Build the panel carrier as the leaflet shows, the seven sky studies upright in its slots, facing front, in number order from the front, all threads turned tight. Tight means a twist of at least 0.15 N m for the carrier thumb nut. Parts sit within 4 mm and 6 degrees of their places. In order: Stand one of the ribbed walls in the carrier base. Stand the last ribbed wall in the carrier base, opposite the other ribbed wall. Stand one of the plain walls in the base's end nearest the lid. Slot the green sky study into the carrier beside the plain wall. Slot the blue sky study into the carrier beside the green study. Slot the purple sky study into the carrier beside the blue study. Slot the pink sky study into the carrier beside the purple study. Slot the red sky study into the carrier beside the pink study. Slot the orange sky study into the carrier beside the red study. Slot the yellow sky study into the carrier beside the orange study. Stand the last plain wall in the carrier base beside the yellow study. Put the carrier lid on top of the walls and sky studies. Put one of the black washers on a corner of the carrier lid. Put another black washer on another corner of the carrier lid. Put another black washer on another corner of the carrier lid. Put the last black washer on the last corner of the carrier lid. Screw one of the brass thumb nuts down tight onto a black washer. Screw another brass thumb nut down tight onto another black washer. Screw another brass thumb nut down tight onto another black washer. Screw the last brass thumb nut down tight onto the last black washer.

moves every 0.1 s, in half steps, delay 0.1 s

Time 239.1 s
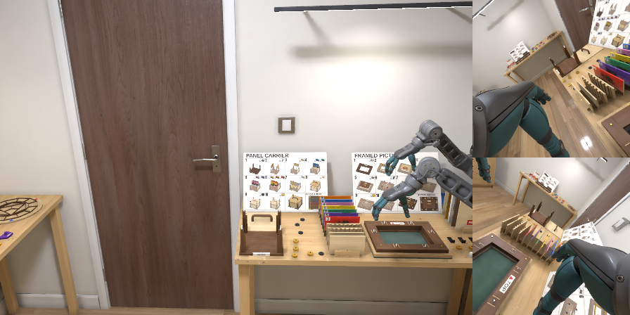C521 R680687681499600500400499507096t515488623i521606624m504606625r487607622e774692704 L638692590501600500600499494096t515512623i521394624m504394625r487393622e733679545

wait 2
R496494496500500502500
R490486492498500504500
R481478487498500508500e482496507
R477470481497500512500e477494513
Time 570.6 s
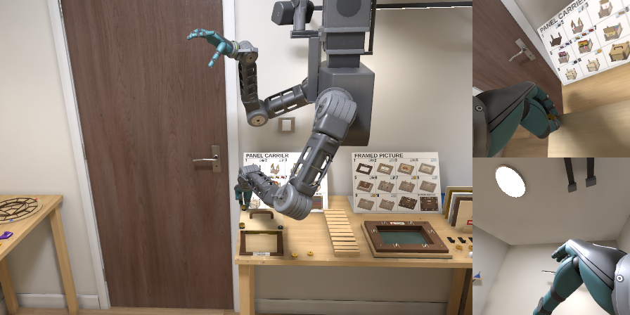C521 R470542630439533428453412500096t515488623i521606624m504606625r487607622e520624715 L505716661500600499522499402010t519464623i523442623m505435624r490459559e540657555

L493500503500602500500t494488496i499502500r500499498e433464549
L494502506500602500500t494490497i500501500m500506498
L494502506500606500500t494491497i500500499r500499499
L496502507500612500500t493491497i500499500
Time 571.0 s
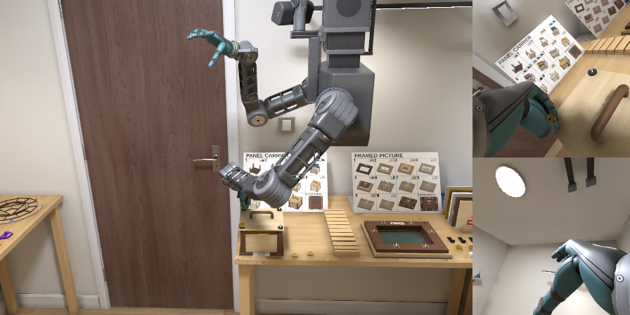C521 R470542630439533428453412500096t515488623i521606624m504606625r487607622e520624715 L504716661500600500443499418012t518465623i524442624m506435624r490458556e523647567

L496502509498616499500t493490496
L499500512498618499500t494487495i499502500m501508497
L501500513500618500500t494484494i499504499m501509497
L502500511500606500500t495482493i499505498m500511496
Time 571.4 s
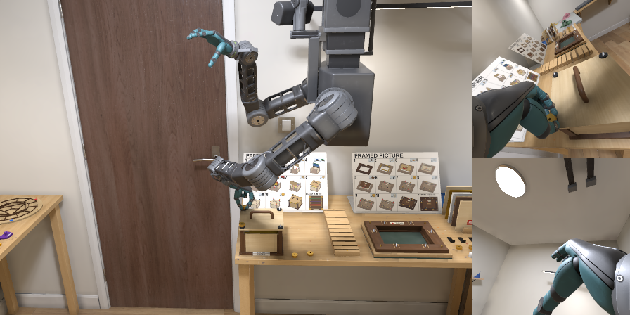C521 R469542630439533428453412500096t515488623i521606624m504606625r487607622e520624715 L503716661500600500403500476013t517465623i524441624m506434625r490457556e517641585

L504500508498566499500i499504499
Lt496483494i499503499
hold
Lt496485494i499501499
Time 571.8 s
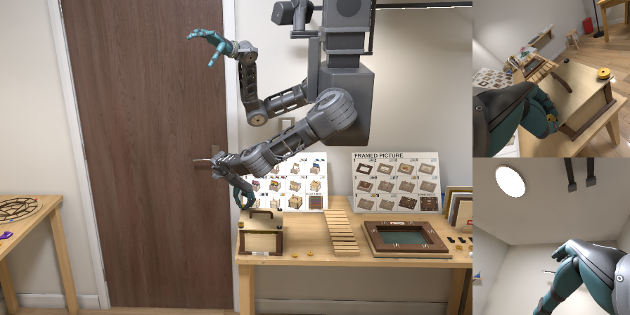C521 R469542630439533428453412500096t515488623i521606624m504606625r487607622e520624715 L503716662500600500403500525012t515465623i523443624m506434625r490457556e517637598

Lt496486495m500510497
L507500507t498493498i500501500m500505499
L509498511t501500500i500501500m500501500
L510498514501474498500t500502500i500498500m500498500
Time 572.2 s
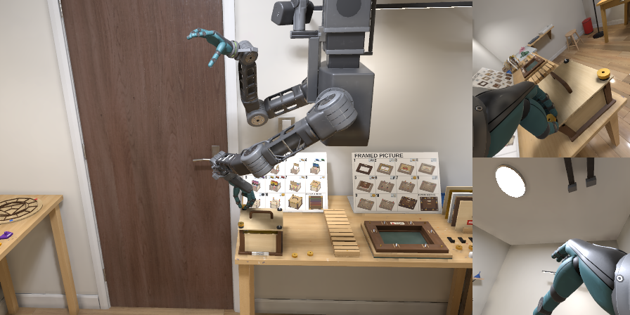C521 R469542630439533428453412500096t515488623i521606624m504606625r487607622e520624715 L503715662500600500403500525013t515466624i523442624m506434625r490457556e517637599

L508500510503430499500t499504500i500496500m500496500e497518443
L503500502502400501500i500496500m500496500
L503500499501388498500
L503500499501386498500i500499500m500502500
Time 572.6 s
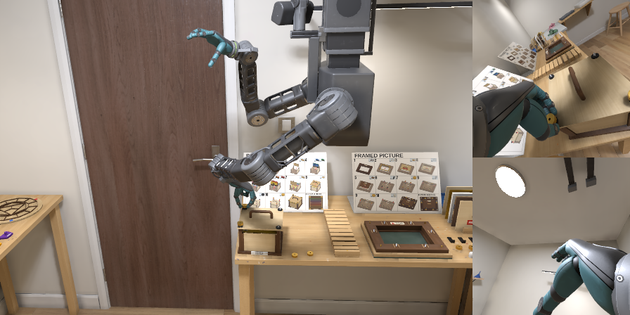C521 R470542630439533428453412500096t515488623i521606624m504606625r487607622e520623715 L504715663499600500404499473022t515470624i524438624m506430625r490457556e517640588

L501500498501386498500e534532388
L501500498503390499500
L500500500503396499500m500503499e550530418
L500500500503400499500i499501500
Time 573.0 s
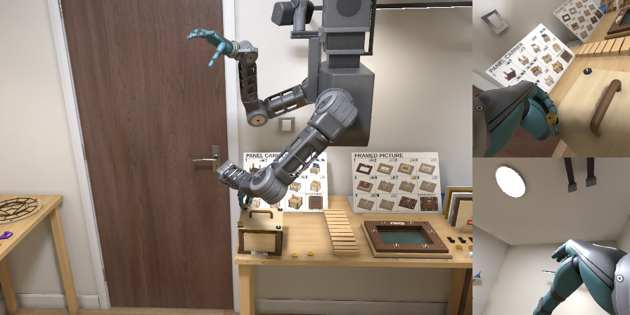C521 R470542630439533428453412500096t515488623i521606624m504606625r487607622e520624715 L505715663500600499454500411022t515470624i524437624m506431626r490457556e524648566

L499500502502402501500e563536456
L498500499502404501500m500504499
L500500500500402500500i499503499
L498500499500398500500
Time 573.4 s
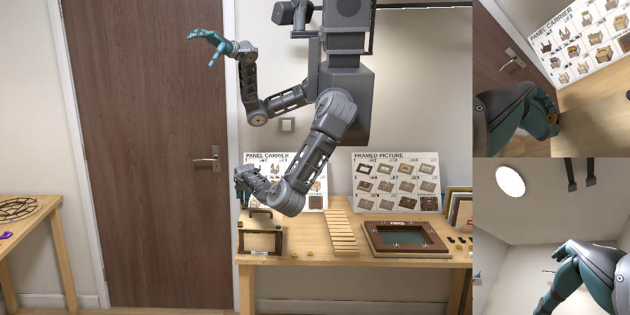C521 R470542630439533428453412499096t515488623i521606624m504606625r487607622e520624715 L505715663501600500523500403022t515470624i524436625m506431625r490457556e537655556

L497500501500394500500m500504498
L498500499500388500500m500505498
L500500500499386502500
L502502501499386502500i500502500m500506498
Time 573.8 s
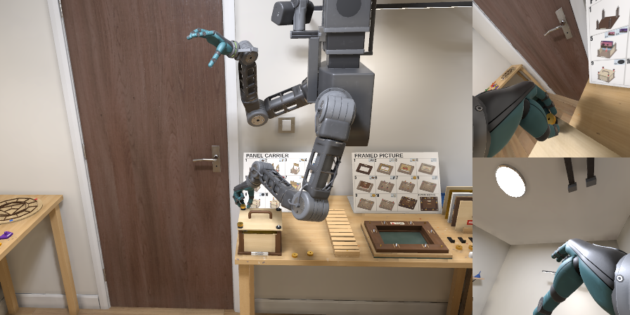C521 R470542630439533428453412499096t515488623i521606624m504606625r487607622e520624715 L505715664501600501585500447022t515470624i523438624m506430625r490457556e558667564

L503502499497414501500m500507498
L507502497497458501500m500508498
hold
L507502497i499502499m499508497
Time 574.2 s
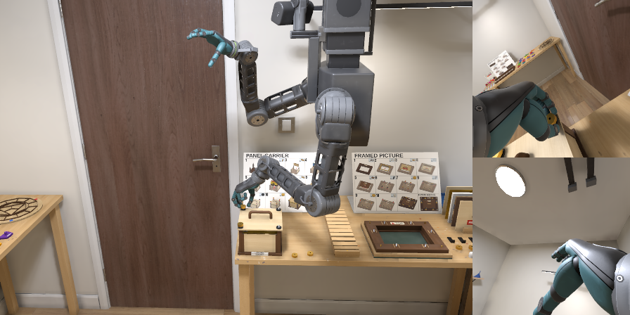C521 R469542630439533428453412499096t515488623i521606624m504606625r487607622e520623715 L504715664499600501600501494021t515470624i524437624m506431625r490457556e572671581

hold
L506502499t500498501i499498501m500503499r500503510
L502502497t501491498i499503500m500505499r500502509
L499502494t503477492i499511497m500511496r500501505
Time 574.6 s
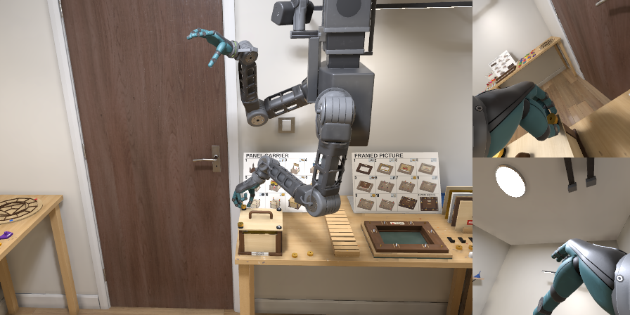C521 R470542630439533428453412500096t515488623i521606624m504606625r487607622e520624715 L504715663499600501600501494021t515470624i523436625m506433625r490460561e572671581

L501502496499504497500t505465482i498519493m500518492r500499498
L499502497498512499500t503472487i498515494m500515494
L499502497498548499500t502474488i497515494r500500497e466494450
L498504499498586499500t501475489i497515495r500500497
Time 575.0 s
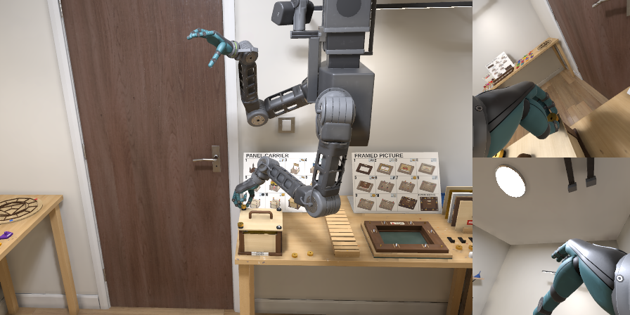C521 R470542630439533428453412499096t515488623i521606624m504606625r487607622e520624715 L504715663500600501598500479014t517466623i524438625m507435624r490459561e569671576

L499504497497608501500t501476490i498513496m499513495
L500504500497614501500t500478491i498512496m499511496r500499497e393456411
L500504500498612499500t500480493i498510497m499510497
L500504500499608497500t500483494i498508498m500508498r500499498
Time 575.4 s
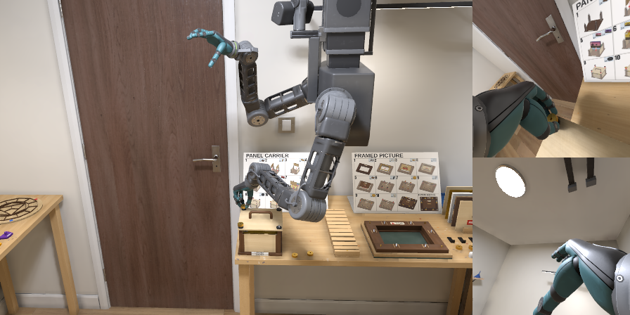C521 R470542630439533428453412500096t515488623i521606624m504606625r487607622e520624715 L504715663499600500562500422015t516467623i524438625m506436624r490459558e555666562

L499504502499604497500t500484495i499507498m500507498r500499499
L499504502500600500500t500485495i499506498m500506498
L499504502500598500500t499486495i499505498m500505498e426456527
L499504502499600497500t499487496i499504499m500504499
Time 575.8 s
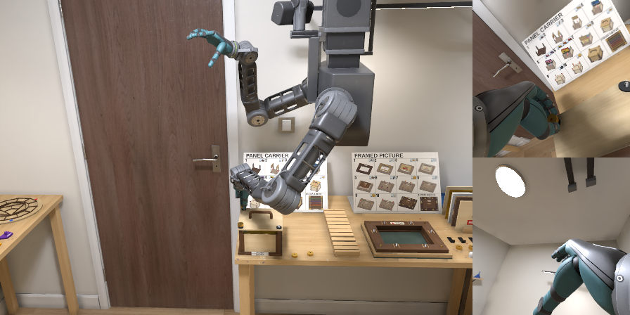C521 R470542630439533428453412500096t515488623i521606624m504606625r487607622e520624715 L504715662499600500494500400016t516468624i524439625m506437625r490457556e533653556

L499504504499602497500t499486496
L501504506498608499500t500481493i499507498m500506497
L503504507498614499500t499479493m500507497
L503504507498618499500t499480493
